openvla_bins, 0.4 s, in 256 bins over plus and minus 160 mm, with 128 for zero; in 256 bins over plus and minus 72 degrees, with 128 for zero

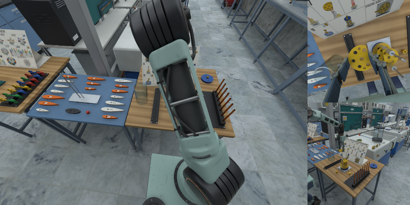R 74 -164 737, 0 58 81, 99 10 -6, 58. Base. Camera 704, 0 -59 -81

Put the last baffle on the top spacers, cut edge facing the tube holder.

184 138 76 128 128 128 90 128 128 128
